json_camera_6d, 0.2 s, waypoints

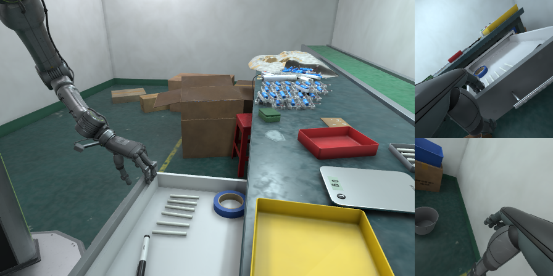R -555 254 13, 1 91 41, 57 33 -75, 114, tips 18 -13 147, 25 124 148, 5 125 149, -15 125 145, -33 123 122. L -234 142 913, 27 90 33, -93 14 35, 65, tips 18 -13 148, 28 -95 149, 7 -97 149, -12 -48 79, -25 -46 71. Camera 1143, -1 -91 -41
{"right": {"position": [-0.555, 0.254, 0.013], "rotation": [0.822, -0.243, 0.515, 0.569, 0.334, -0.751], "gripper": 0.114, "thumb": [0.018, -0.013, 0.147], "index": [0.025, 0.124, 0.148], "middle": [0.005, 0.125, 0.149], "ring": [-0.015, 0.125, 0.145], "little": [-0.033, 0.123, 0.122]}, "left": {"position": [-0.234, 0.142, 0.913], "rotation": [-0.269, 0.402, -0.875, -0.925, 0.145, 0.351], "gripper": 0.065, "thumb": [0.018, -0.013, 0.148], "index": [0.028, -0.095, 0.149], "middle": [0.007, -0.097, 0.149], "ring": [-0.012, -0.048, 0.079], "little": [-0.025, -0.046, 0.071]}}

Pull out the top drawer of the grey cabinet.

{"right": {"position": [-0.555, 0.254, 0.013], "rotation": [0.822, -0.243, 0.515, 0.569, 0.333, -0.751], "gripper": 0.114, "thumb": [0.018, -0.013, 0.147], "index": [0.025, 0.124, 0.148], "middle": [0.005, 0.125, 0.149], "ring": [-0.015, 0.125, 0.145], "little": [-0.033, 0.123, 0.122]}, "left": {"position": [-0.236, 0.142, 0.913], "rotation": [-0.271, 0.401, -0.875, -0.926, 0.141, 0.351], "gripper": 0.065, "thumb": [0.017, -0.012, 0.148], "index": [0.028, -0.094, 0.149], "middle": [0.007, -0.098, 0.149], "ring": [-0.012, -0.048, 0.079], "little": [-0.025, -0.046, 0.071]}}
